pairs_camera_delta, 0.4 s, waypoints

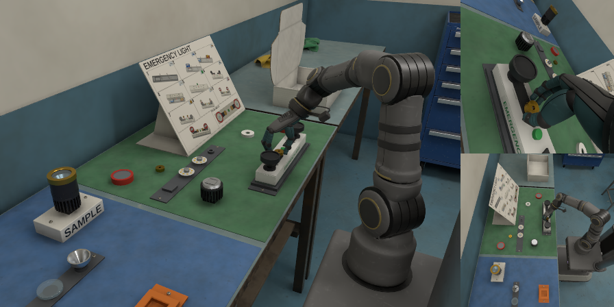R 132 -7 1112, 0 88 47, -99 5 -10, 25, tips 13 20 105, 20 58 105, 5 58 105. Base. Camera 1357, 1 -88 -47

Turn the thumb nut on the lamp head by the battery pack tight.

position x=+0 y=+0 z=+0 rotation rx=+0.0 ry=-20.1 rz=-10.2 grip=-19 thumb thumb_x=+0 thumb_y=+13 thumb_z=-3 index index_x=-1 index_y=-4 index_z=-1 middle middle_x=+0 middle_y=-4 middle_z=-2 | base forward=+0 left=+0 turn_left=+0.0
